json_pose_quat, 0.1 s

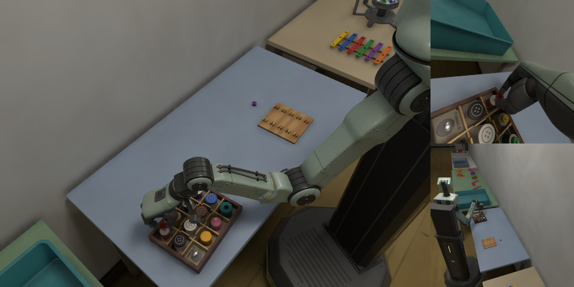R 687 -147 93, 0 0 -100, 92 -40 0, 4, tips 19 41 148, 21 74 150, 8 54 75, -13 51 67. Base. Camera 713 352 1025, -25 -59 -77, -90 43 -4
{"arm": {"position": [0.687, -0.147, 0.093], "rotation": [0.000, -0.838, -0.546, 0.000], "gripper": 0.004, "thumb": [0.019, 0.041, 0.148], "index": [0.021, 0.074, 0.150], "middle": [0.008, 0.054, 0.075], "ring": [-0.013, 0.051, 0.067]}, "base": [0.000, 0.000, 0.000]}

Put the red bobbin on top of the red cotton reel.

{"arm": {"position": [0.687, -0.146, 0.088], "gripper": 0.000, "thumb": [0.021, 0.051, 0.145], "index": [0.022, 0.064, 0.147], "ring": [-0.013, 0.050, 0.068]}, "base": [0.000, 0.000, -0.001]}
